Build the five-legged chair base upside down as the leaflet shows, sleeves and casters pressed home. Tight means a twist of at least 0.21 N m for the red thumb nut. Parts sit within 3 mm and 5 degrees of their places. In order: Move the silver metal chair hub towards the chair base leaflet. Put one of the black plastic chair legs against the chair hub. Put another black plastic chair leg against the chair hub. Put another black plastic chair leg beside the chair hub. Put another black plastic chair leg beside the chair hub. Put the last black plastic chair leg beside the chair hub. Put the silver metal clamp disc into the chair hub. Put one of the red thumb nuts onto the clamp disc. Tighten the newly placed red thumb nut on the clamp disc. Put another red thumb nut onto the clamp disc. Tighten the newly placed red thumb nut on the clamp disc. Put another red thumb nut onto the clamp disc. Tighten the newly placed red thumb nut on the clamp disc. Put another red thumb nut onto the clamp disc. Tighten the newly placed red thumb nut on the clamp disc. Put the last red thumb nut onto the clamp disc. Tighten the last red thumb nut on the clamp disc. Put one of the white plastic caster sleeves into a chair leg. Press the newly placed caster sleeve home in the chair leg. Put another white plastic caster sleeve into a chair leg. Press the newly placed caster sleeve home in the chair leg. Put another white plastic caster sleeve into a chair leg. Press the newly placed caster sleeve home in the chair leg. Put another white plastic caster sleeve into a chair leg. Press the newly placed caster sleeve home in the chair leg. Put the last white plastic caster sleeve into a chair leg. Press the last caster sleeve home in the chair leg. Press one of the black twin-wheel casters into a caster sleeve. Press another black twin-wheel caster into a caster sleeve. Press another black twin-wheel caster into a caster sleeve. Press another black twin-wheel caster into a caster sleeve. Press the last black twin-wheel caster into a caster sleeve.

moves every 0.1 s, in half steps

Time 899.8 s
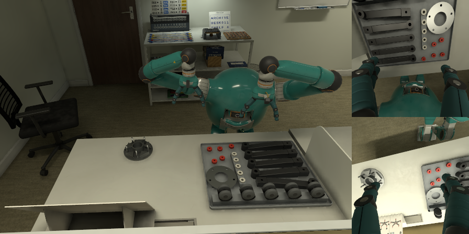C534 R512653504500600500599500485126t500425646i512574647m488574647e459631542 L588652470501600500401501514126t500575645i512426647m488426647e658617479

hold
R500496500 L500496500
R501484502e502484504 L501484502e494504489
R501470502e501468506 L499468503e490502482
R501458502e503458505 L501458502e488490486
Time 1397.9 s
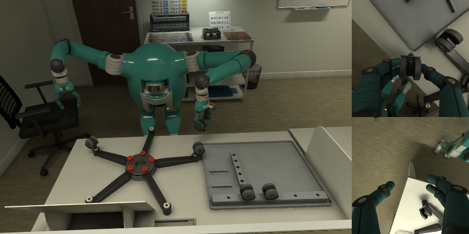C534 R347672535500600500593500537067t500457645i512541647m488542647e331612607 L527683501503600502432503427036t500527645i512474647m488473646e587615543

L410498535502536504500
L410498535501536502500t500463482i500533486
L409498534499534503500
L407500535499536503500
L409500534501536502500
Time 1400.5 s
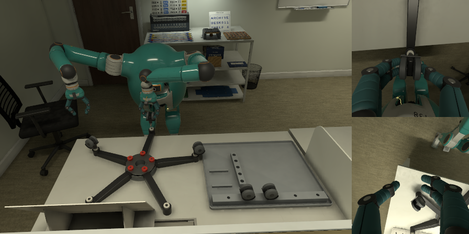C534 R365675522499600500594501534045t500469645i512530647m488531647e328611586 L459686527500600500401500510036t500527645i512474647m488473646e531615509

R586514440499504498500t500510498i500492498m500492498
R586514440500504500500t500500501i500499501m500498501
R583514439500504500500t500506499i500495499m500495499
R583514439499504498500t500497501i500501501m500501501e533510393
R583514439499504498500e542506397
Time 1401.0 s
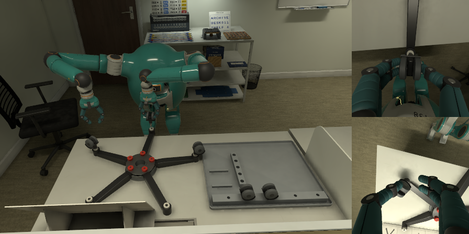C534 R390679503500600500595500530033t500475645i512525646m488525646e333613554 L459686527500600500401500510036t500527645i512474647m488473646e531615509

R583514439500504500500
R584514441500504500500
R584514441499504498500
R583514439497504499500
R583514439497504499500e574508426
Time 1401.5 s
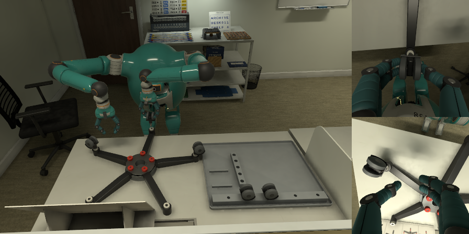C534 R414683486500600500596500527037t500472645i512526647m488526647e350617529 L459686527500600500401500510036t500527645i512474647m488473646e531615509

R584514441499504498500
R584514441500504500500
R583514439500504500500
R583512439497504499500
R584514441497504499500
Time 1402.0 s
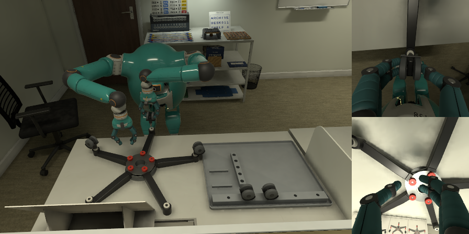C534 R437687469500600500597500523037t500472645i512526647m488526647e373621512 L459686527500600500401500510036t500527645i512474647m488473646e531615509

R582516442
R572518447499502498500e588512473
R558520457499504498500e573510483
R534520475e543514490
R511520492
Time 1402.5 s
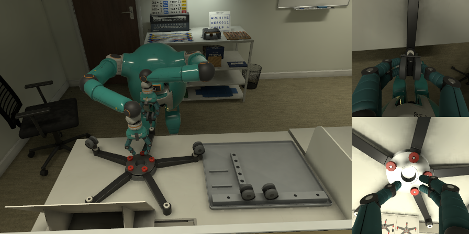C534 R452693458500600501598500520037t500472645i512526647m488526647e394626505 L460686527500600500401500510036t500527645i512474647m488473646e531615509

R501512497
hold
hold
hold
hold
R495522498 L500512504
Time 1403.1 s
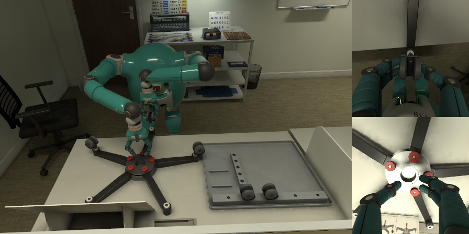C534 R452694458500600500598500520037t500472645i512526647m488526647e394627505 L459686527500600500401500510036t500527645i512474647m488473646e531615509

R492540493 L500524509501500497500
R493544492 L499524507
R497534495498500501500 L499518503
R498530501 L501518502
R500524500 L500522500
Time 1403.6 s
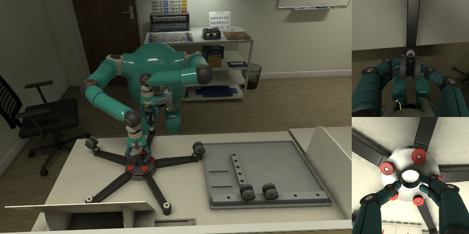C534 R450704457500600500598500520037t500472645i512526647m488526647e394632504 L459692528501600501401501510036t500527645i512474647m488473646e530619508

R500520500 L500524500
R500518500 L500522500
R500512500 L500512500
hold
hold
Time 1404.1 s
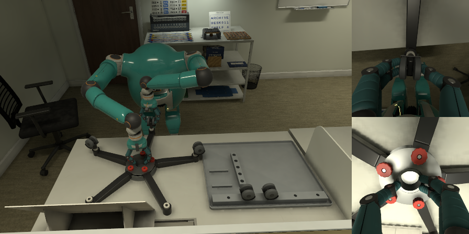C534 R451706457500600500598500520037t500472645i512525646m488526646e394634504 L459696528501600500401501510036t500527645i512474647m488473646e529622508

R498508501501500502500t500501500i500502500 L500510500
Ri500502501 L503518501
L504522503
Ri500502501m500502501 L504526503t500462481i500532487m500531488
Rt500501500i500503501 L504530503
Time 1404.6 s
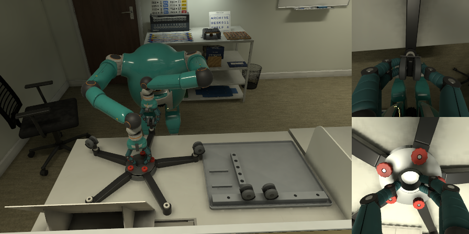C534 R451706457500600500598500520037t500472645i512525646m488526646e395634504 L459697528500600500401500510036t500526644i512473646m488473646e529622508

L505534502
L505534502504500498500
Rt500501500 L505532502
L504520500
Ri500504502 L503508501
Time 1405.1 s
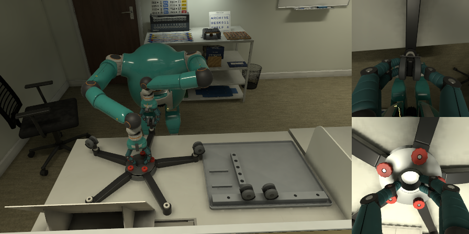C534 R451706457500600500598500520037t500472646i512526646m488526646e394634504 L459697528501600500401501510036t500526644i512473646m488473646e529623508

Rm500502501 L502496499
Rt500501500 L500486500
L500486500
Rm500502501
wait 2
Ri500504501 L498494501t500479493i500517495m500517495
L498498501t500499500i500501500m500501500
L500498500t500501500i500499500m500499500
R500508500t500499500 Lt500502500i500498500m500498500
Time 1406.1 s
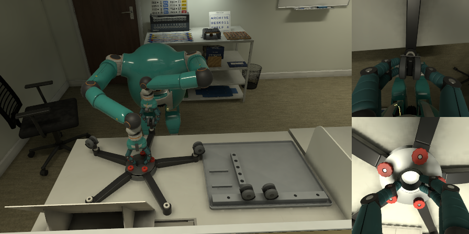C534 R450706457500600500598500520037t500473646i512526647m488527647e394634504 L459696528501600501401501510040t500528645i512471647m488471647e529622508

R500496500 Lt500503500i500497500m500497500
R501480502 L500496500t500507500i500493500m500493500
R503460501i500501500m500500499 L500488500t500508500
R500450500i500498499m500499499e499468503 L500478500t500505501e503480501
R500450500i500497499 L501468502m500498500e505474504
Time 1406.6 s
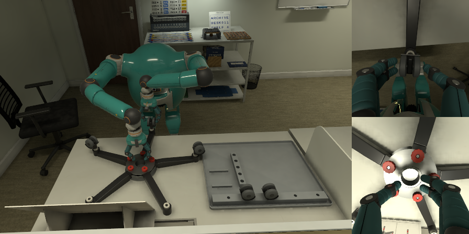C534 R451699457500600500598500520039t500472646i512529647m488527647e394630505 L459693528501600501401501510054t500536645i512465647m488465647e529620508

R500454500 L500464500t500501500e505476504
R500470500 L500478500
hold
hold
hold
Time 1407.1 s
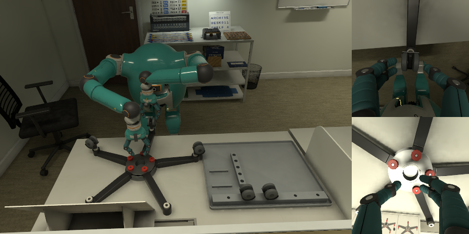C534 R451692457500600500598500520038t500472646i512527647m488527646e394626505 L459689528501600501401501510056t500537645i512464647m488464647e530617509

R481498515 L509480491500494500500
R458492532 L521464480500488500500
R438488545 L536474462500480500500
R427488554 L551494447500470500500
R422486558e407476539 L559502441499466498500
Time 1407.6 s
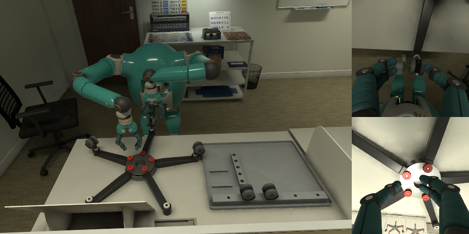C534 R438690466500600499598500520038t500472646i512527647m488527646e378623509 L467684520501600501400501495056t500537645i512464647m488464647e540615511

R421484559 L561502440499466498500
R419484560 L561502440499466498500
R417486561 L560502438499464498500
R419484560 L560502438499466498500e546498518
R419486560 L561502440499466498500e542498518
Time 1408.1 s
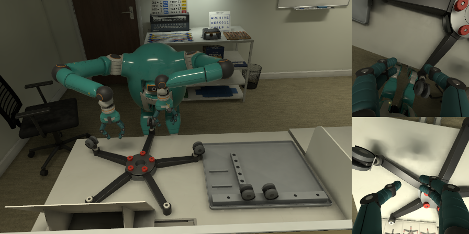C534 R416685483500600499598500520038t500472646i512527647m488527646e354618524 L484684503502600501407502462056t500537645i512464647m488464647e555615516

R422486561 L554500445499468498500e535502515
R420486562 L548500454499472498500e527502512
R419484560 L532502467499482498500e518500508
R419484560 L521502480500488500500e509500504
R419486560 L509500491
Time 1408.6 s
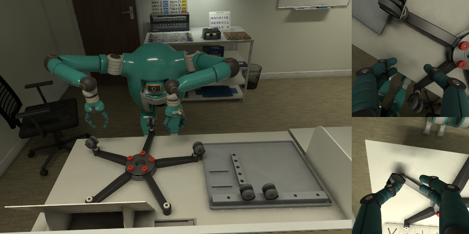C534 R394681500500600500598500520038t500472646i512527647m488527646e336614548 L495685492502600502418503443056t500537645i512464647m488464647e562616519

R421484559
R419484560 L500500500
R419484560
R421486559
R421486559e491500609
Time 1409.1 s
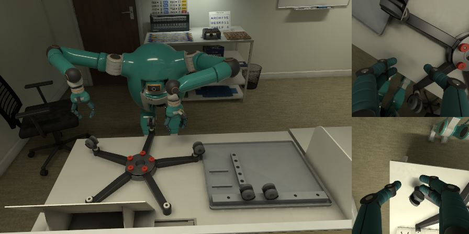C534 R374677515500600500598500520038t500472646i512527647m488527646e328610578 L495684492502600502418503442056t500537645i512464647m488464647e562616519

R419484560
R421484559
R428486555
R435488549
R455492534e510508552
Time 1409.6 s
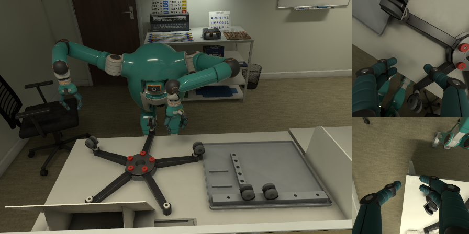C534 R351672532500600500598500520038t500472646i512527647m488527646e331611604 L495684492502600501418503442056t500537645i512464647m488464647e562616519

R472496520
R486498508
hold
hold
hold
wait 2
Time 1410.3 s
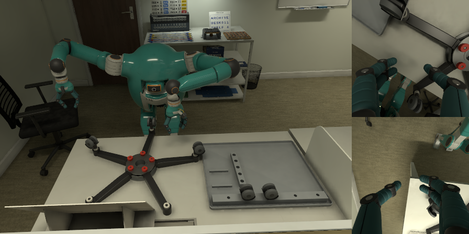C534 R347672535500600500598500520038t500472646i512527647m488527646e331612608 L495684492502600502418503442056t500537645i512464647m488464647e562616519

R500500500498500501500 B500503494
B501508483
R503498501 B502514470
B503519459
B504523449
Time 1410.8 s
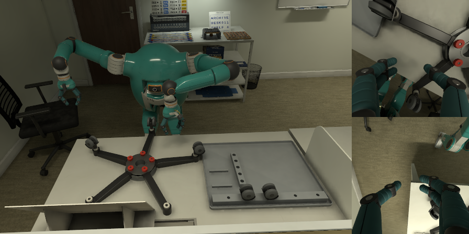C534 R347672545500600500599500512038t500472646i512527647m488527646e338612619 L491684489503600501414503450056t500537645i512464647m488464647e560616511

B505527440
B506530433
B506532428
B506533426
B506534425
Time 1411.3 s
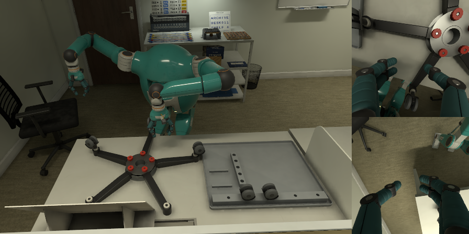C534 R351672573500600499599500486038t500472646i512527647m488527646e361612647 L476684482503600501404503473056t500537645i512464647m488464647e548616485

B506533426
B506532429
B506530434
B505526442
B504522450
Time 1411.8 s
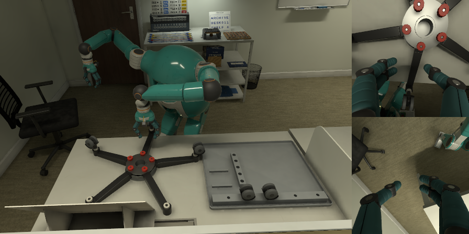C534 R363672599499600500592500461038t500472646i512527647m488527646e392612669 L460685479503600500400503499056t500537645i512464647m488464647e530616464

B503518459
B502513471
B501508483
hold
hold
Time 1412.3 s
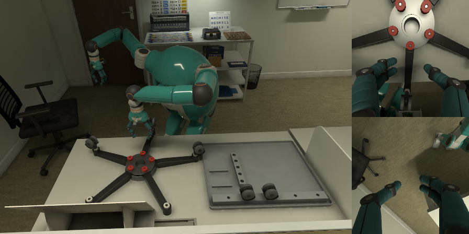C534 R369672608499600500588500452038t500472646i512527647m488527646e404612674 L453685479503600500400503509056t500537645i512464647m488464647e522616457

L522500486500490500500 B500500500
L547500470500480500500
L571500455500472500500
L582498446497466499500
L589498442497462499500
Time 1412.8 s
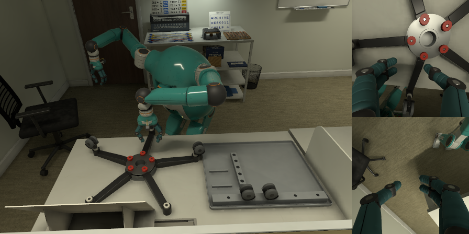C534 R369672608499600500588500452038t500472646i512527647m488527646e404612674 L467684470503600499401503489056t500537645i512464647m488464647e538616456

L591500441499462498500e600490512
L591500441499462498500
L589498442499462498500
L592500443499462498500
L591500441497462499500
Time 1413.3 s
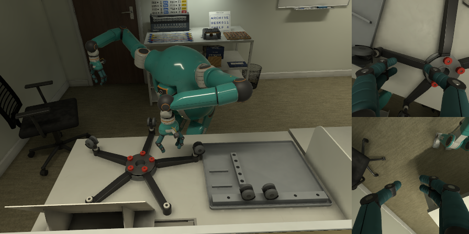C534 R369672608500600500588500452038t500472646i512527647m488527646e404612674 L492684454504600500411503454056t500537645i512464647m488464647e564615461

L589500442497462499500
L589498442497462499500
L591498441496462497500
L589500442496464497500
L589500442497462499500
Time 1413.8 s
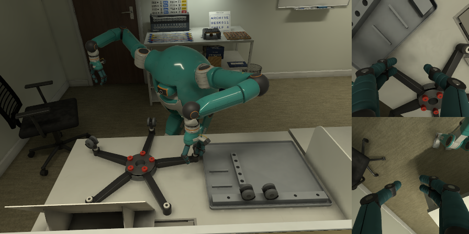C534 R369672609499600500588500452038t500472646i512527647m488527646e404612674 L517684438505600498434502425056t500537645i512464647m488464647e581614470

L591498441497462499500
L589498442497462499500
L589500442497462499500
L591500441497462499500
L591500441497462499500
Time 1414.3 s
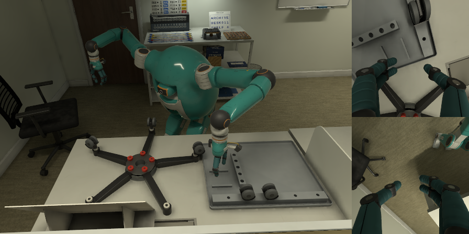C534 R369672608499600500588500452038t500472646i512527647m488527646e404612674 L542684422506600499465501406056t500537645i512464647m488464647e589613477

L589500442497462499500
L588500443497464499500
L579502448497468499500
L566508457497472499500
L539516475497484499500
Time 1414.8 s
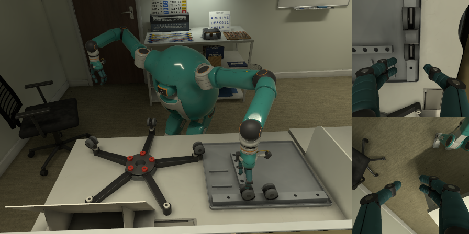C534 R369672608499600500588500452038t500472646i512527647m488527646e404612674 L565684408506600499497499400056t500537645i512464647m488464647e589614477

L515520490497494499500
L504512498
L500504500
hold
hold
hold
